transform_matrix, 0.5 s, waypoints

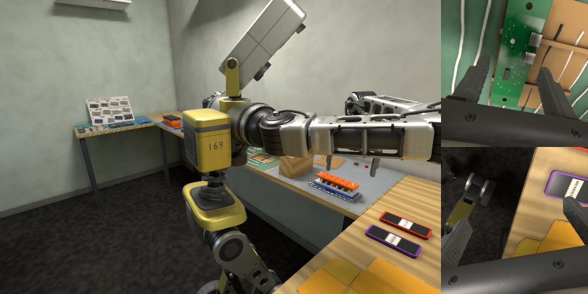R 326 -228 191, 0 -1 -100, 65 -76 0, 110. L 449 381 41, 0 0 -100, -96 -28 0, 57. Base. Camera -287 -638 498, 37 87 -33, 92 -40 -4
right matrix: 0.756 0.654 -0.001 0.326 0.654 -0.756 -0.006 -0.228 -0.004 0.004 -1.000 0.191; gripper: 0.110
left matrix: 0.281 -0.960 0.001 0.449 -0.960 -0.281 -0.001 0.381 0.001 -0.001 -1.000 0.041; gripper: 0.057
base: 0.000 0.000 0.000

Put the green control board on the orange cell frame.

right matrix: 0.758 0.652 -0.006 0.326 0.652 -0.758 -0.008 -0.227 -0.010 0.002 -1.000 0.191
left matrix: 0.281 -0.960 -0.002 0.450 -0.960 -0.281 -0.004 0.381 0.003 0.003 -1.000 0.021
